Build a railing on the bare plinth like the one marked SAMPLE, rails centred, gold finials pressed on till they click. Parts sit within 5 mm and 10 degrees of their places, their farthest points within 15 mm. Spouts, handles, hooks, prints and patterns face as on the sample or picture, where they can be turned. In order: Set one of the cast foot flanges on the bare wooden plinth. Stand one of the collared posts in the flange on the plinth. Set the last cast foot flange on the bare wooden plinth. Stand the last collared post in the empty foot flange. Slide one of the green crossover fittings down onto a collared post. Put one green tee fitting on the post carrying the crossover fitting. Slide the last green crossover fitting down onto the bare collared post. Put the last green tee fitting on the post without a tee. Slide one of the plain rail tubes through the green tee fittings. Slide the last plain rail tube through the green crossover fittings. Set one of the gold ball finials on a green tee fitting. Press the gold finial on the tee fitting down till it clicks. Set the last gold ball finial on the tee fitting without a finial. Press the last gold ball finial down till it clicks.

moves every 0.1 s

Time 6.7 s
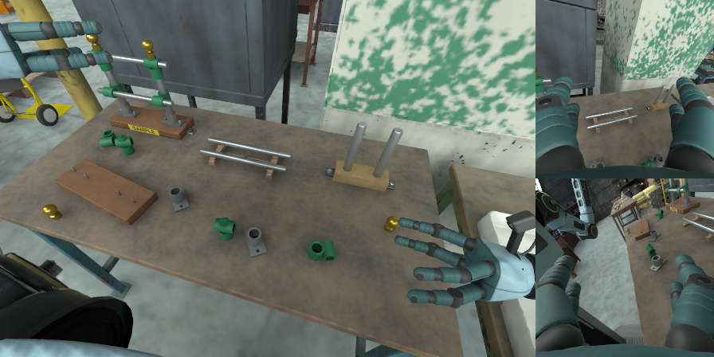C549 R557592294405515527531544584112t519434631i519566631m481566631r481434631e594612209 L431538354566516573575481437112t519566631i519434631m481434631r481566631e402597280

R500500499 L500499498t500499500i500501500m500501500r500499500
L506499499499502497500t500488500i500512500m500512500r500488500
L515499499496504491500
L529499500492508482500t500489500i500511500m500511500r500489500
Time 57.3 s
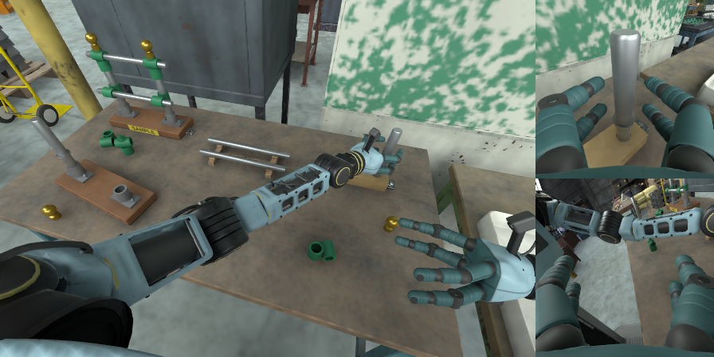C549 R557592293405515527531544584112t519434631i519566631m481566631r481434631e593612209 L584619381582521553555499416045t519531631i519469631m481469631r481531631e479595305

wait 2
Lt500490500i500509500m500509500r500490500
Lt500488500i500512500m500512500r500488500
Lt500488500i500512500m500512500r500488500
Lt500492500i500509500m500509500r500492500
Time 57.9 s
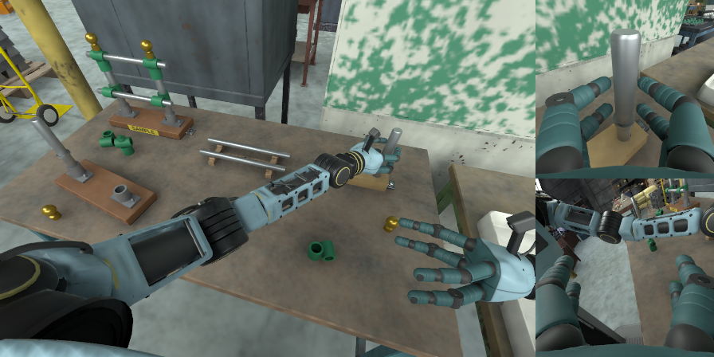C549 R557592293405515527531544584112t519434631i519566631m481566631r481434631e593612209 L584619381582521553555499416026t519520631i519479631m481479631r481521631e479595305

Lt500493498i500510497m500510497r500489497
Lt500482492i500526488m500525488r500474488
Lt500473485i500539476m500538477r500462476
Lt500473485i500539475m500538476r500462475
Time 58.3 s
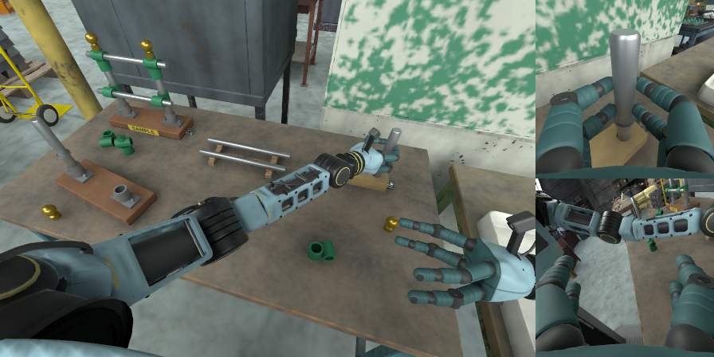C549 R557592293405515527531544584112t519434631i519566631m481566631r481434631e593612209 L584619382582521553555499416018t519516630i519482631m481483630r481516630e479595305

Li500539474
Li500540473m500539474r500463475
Lt500474486i500541472
Lr500462474
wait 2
L499487498
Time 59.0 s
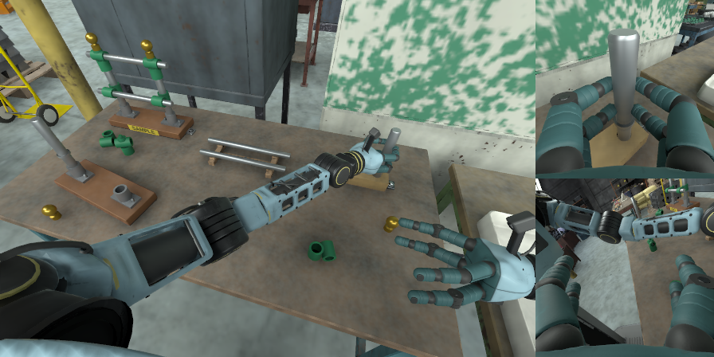C549 R557592293405515527531544584112t519434631i519566631m481566631r481434631e593612209 L584619382582522553555499416017t519516630i519482631m481483630r481515630e479595305

L499476498
L498467498
L494467498e494505499
L482472497501499499500e484512498
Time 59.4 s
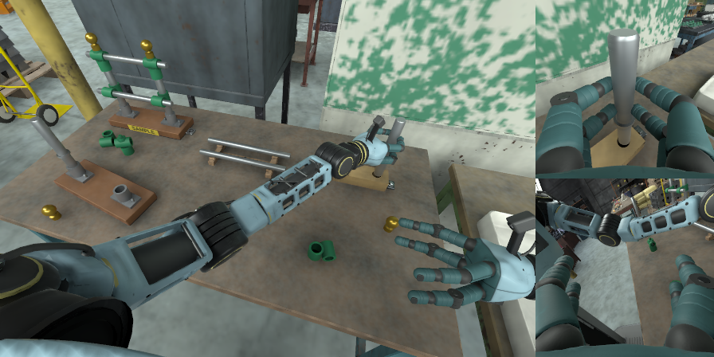C549 R557592293405515527531544584112t519434631i519566631m481566631r481434631e593612209 L583609381582522553555499416017t519516630i519482631m481484630r481515630e479597304

L467479496501498499500
L450481495
L439481494500497499500
L433480493
